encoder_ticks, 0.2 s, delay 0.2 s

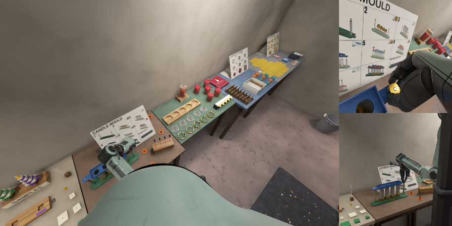R joints -41 2 105 -35 -92 64, 493 211 167, 0 0 -100, 87 -49 0, 20, tips 18 35 149, 32 73 149, 8 76 150, -13 52 68. Torso joints 825. Base. Camera 105 -12 999, 62 -11 -78, -17 -99 0
1585,2071,3240,1654,1002,2781,20,18,35,149,32,73,149,8,76,150,-13,52,68,825,0,0,2048

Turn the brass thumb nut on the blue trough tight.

1585,2072,3240,1652,998,2785,28,19,31,148,32,79,150,8,80,150,-13,51,69,825,0,0,2048
